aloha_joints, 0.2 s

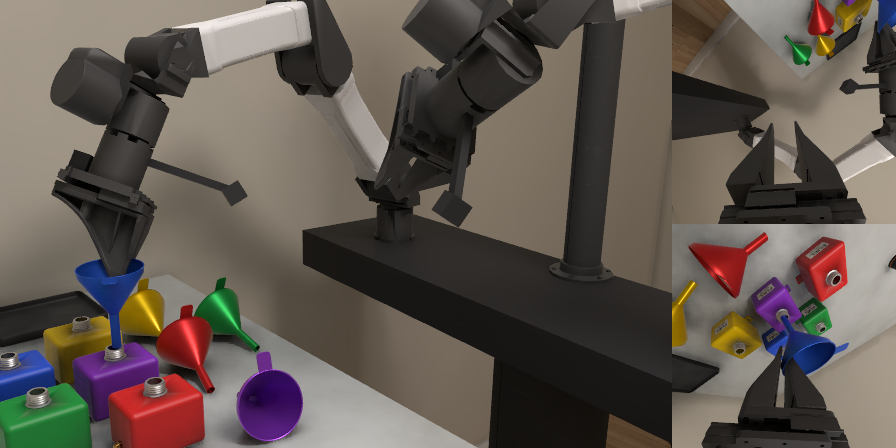R joints 14 42 60 49 89 49, 580 -134 139, 48 14 -87, 48 79 39, 5. L joints 31 -6 110 38 44 -73, 333 29 237, 0 -84 -55, 86 -28 42, 26. Camera 795 597 387, -55 -80 -25, -83 56 0
[0.536, -0.099, 1.920, 0.658, 0.766, -1.277, 0.35, 0.242, 0.734, 1.041, 0.850, 1.551, 0.864, 0.07]

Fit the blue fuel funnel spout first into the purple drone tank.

[0.536, -0.099, 1.920, 0.658, 0.766, -1.277, 0.35, 0.242, 0.742, 1.032, 0.852, 1.551, 0.864, 0.00]
